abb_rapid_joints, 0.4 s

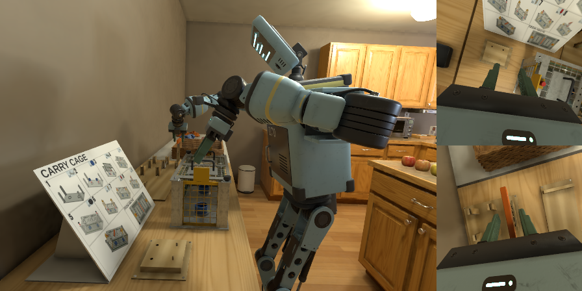R joints 116 45 -124 72 -99 86 122, 544 -490 1034, -3 -50 -87, -100 9 -2, 40. L joints 97 76 -76 127 -107 81 50, 439 353 1122, 49 0 -87, -1 -100 -1, 40. Torso joints 506. Base. Camera 455 997 1270, -11 -98 -17, -99 10 5
T_ROB_R: MoveAbsJ [115.6,44.6,-123.7,72.1,-99.0,86.1,122.4], vmax, fine, tool0;
T_ROB_R: g_MoveTo 40.5;
T_ROB_L: MoveAbsJ [97.2,76.1,-75.9,126.7,-107.0,80.5,50.4], vmax, fine, tool0;
T_ROB_L: g_MoveTo 40.4;
Set_torso [506.3];
Set_base [0.0,0.0,0.0];

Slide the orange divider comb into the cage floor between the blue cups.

T_ROB_R: g_MoveTo 0.5;
Set_base [0.0,0.1,0.0];
